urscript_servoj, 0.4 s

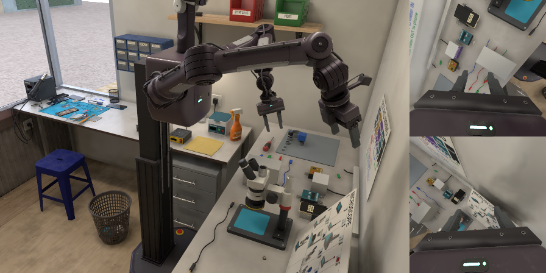R joints 127 31 -119 61 -67 37 -94, 677 -215 496, 35 31 -88, 68 -74 0, 76. L joints 123 50 -116 136 -72 -4 -72, 408 170 300, 31 -1 -95, -86 -42 -28, 46. Torso joints 830. Base. Camera 632 -1124 904, -35 82 -46, 91 41 3
servoj([2.2225, 0.5386, -2.0762, 1.0686, -1.1727, 0.6503, -1.6469]) # right
rq_move(79) # right
servoj([2.1553, 0.8686, -2.0274, 2.3738, -1.2629, -0.0631, -1.2497]) # left
rq_move(149) # left
set_torso([0.830])
set_base([0.000, 0.000, 0.0000])

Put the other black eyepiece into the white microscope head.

servoj([2.0972, 1.0459, -2.1050, 2.3286, -1.2969, -0.1851, -1.0383]) # left
set_base([0.000, 0.000, -0.0002])
